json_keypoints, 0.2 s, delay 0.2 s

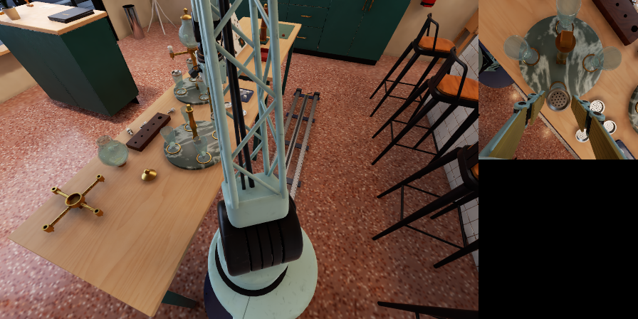R 381 -492 162, 0 0 -100, 70 -72 0, 67. Base. Camera 9 140 727, 24 -58 -78, -93 -38 0
{"arm": {"points": [380.7, -492.4, 281.6, 350.2, -461.1, 161.7, 411.2, -523.6, 161.6]}, "base": [0.0, 0.0, 0.000]}

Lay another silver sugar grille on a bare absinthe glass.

{"arm": {"points": [381.6, -494.7, 292.5, 349.5, -461.8, 172.5, 413.9, -527.7, 172.6]}, "base": [0.0, -0.1, 0.000]}
